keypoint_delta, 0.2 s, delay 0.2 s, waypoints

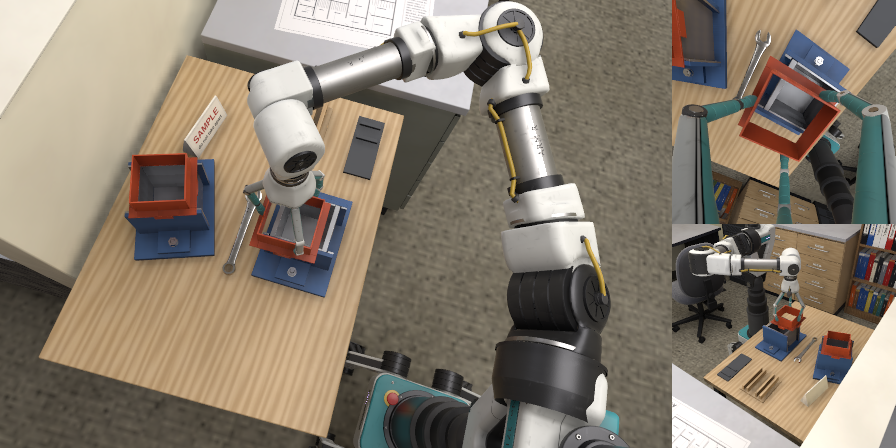R -12 817 319, -1 100 0, 97 1 -25, 109, tips 0 -51 199, 57 33 200, -56 34 200. Base. Camera 987, 9 93 35, 100 -10 0

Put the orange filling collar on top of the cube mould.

R535507521517500498486498501t500505500i471493499m529492499 B500500500
